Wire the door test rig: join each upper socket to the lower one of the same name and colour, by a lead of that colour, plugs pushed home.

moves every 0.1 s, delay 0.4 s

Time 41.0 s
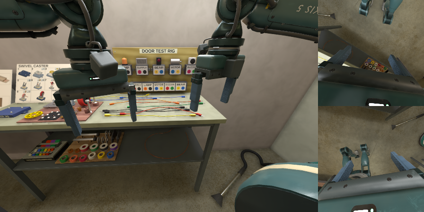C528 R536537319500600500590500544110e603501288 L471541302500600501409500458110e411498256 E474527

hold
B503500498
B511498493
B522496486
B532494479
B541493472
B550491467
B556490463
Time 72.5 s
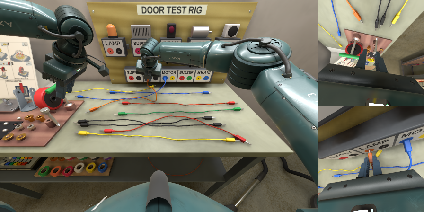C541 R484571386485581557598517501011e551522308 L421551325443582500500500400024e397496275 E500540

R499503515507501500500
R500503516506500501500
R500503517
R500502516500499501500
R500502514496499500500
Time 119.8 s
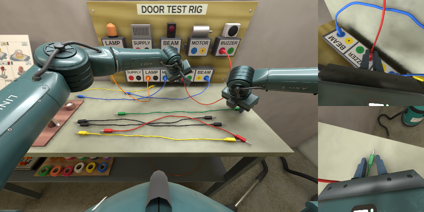C541 R590585342550582529550500414027e617520278 L533568384541570559413550501011e450524308 E500540

L500500503
L500500506
L500501507
L500501511
L500501515
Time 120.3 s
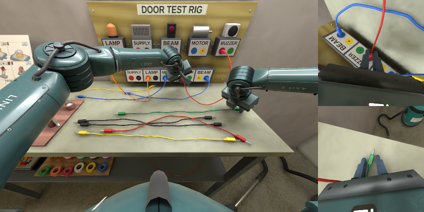C541 R590585342550582529550500414027e617520278 L533568384541570558413550500011e450524308 E500540

L500501514
L500501512503499499500
hold
hold
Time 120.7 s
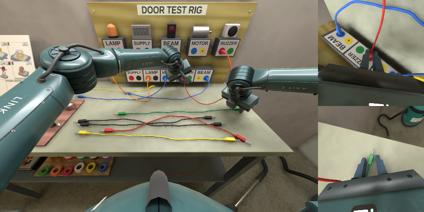C541 R590584342550582529550500414027e617520278 L534568386541571557413550500011e452525308 E500540

L500501504
L500501498
L500501495
L500501494500500500500
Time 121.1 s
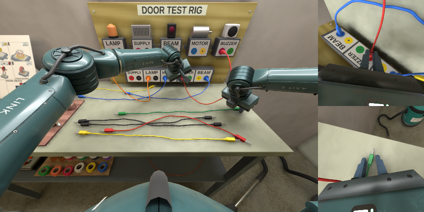C541 R590584342550582529550500414027e617520278 L534568386541572556413550500011e453526309 E500540

hold
L501500494
hold
hold
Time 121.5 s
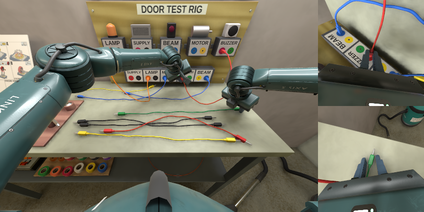C541 R590585342550582529550500414027e617520278 L533568385541569559414551500011e450524308 E500540

hold
hold
hold
L501501497
L501502499
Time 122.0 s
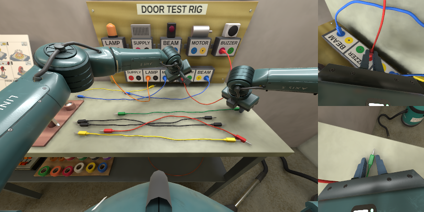C541 R590585342550582529550500414027e617520278 L533568385541570559414550500011e450524308 E500540

L502503501
L502503502
L501503504
L501503507
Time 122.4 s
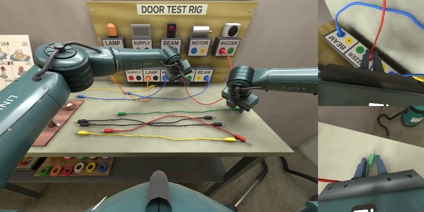C541 R590585342550582529550500414027e617520278 L533568385541570558414550500011e450524308 E500540

L501503512
L501502515501500500500
L500502516
hold
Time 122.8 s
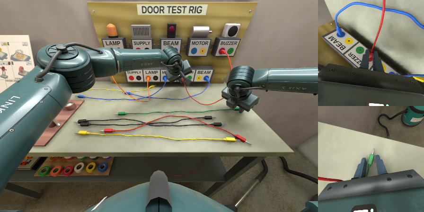C541 R590585342550582529550500414027e617520278 L534569385541570558414550500011e451524308 E500540

hold
hold
L500501506
L500501498
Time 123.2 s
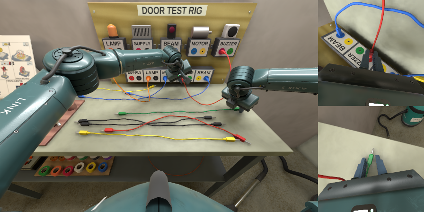C541 R590584342550582529550500414027e617520279 L534569386541572556413550500011e453526309 E500540

L500501495
L500501493
hold
L501501493499501501500
hold
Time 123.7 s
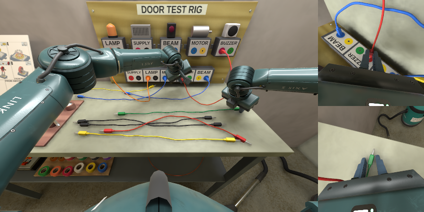C541 R590585342550582529550500414027e617520278 L534569385541571557414550500011e451525308 E500540

hold
hold
hold
hold
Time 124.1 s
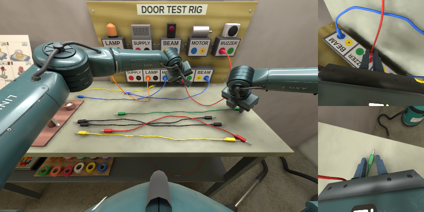C541 R590585342550582529550500414027e617520278 L534569383541570558413550501011e450524308 E500540

R501502500 L499499499496502500500
R501503501500500500473 L499497497492504500500
L498497497491504500500
R501504501 L499498497493503500500
hold
L501500499499501500500
